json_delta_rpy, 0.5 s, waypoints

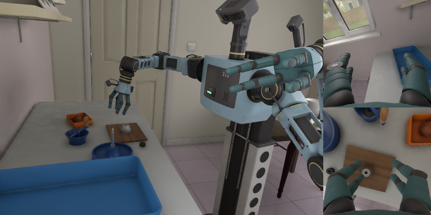R 449 -317 117, 27 4 -96, 16 -99 1, 64, tips 19 -40 131, 19 40 131, -19 40 131, -19 -40 131. L 413 438 424, 97 0 -22, -6 -96 -26, 112, tips 19 66 131, 19 -66 131, -19 -66 131, -19 66 131. Base. Camera 757 735 495, -44 -84 -31, -89 44 7

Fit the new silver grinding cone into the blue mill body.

{"right": {"position": {"x": -33.1, "y": 34.8, "z": -45.0}, "rotation": {"roll": 0.1, "pitch": 2.9, "yaw": 5.4}, "thumb": {"thumb_x": 0.7, "thumb_y": 0.5, "thumb_z": 0.1}, "index": {"index_x": 0.0, "index_y": 0.1, "index_z": -0.1}, "middle": {"middle_x": 0.0, "middle_y": 0.6, "middle_z": -0.2}, "ring": {"ring_x": 0.0, "ring_y": -0.5, "ring_z": -0.4}}, "left": {"position": {"x": 0.5, "y": -0.7, "z": 0.1}, "rotation": {"roll": 0.3, "pitch": 0.0, "yaw": 0.0}}, "base": {"forward": 0.0, "left": -0.4, "turn_left": 0.0}}
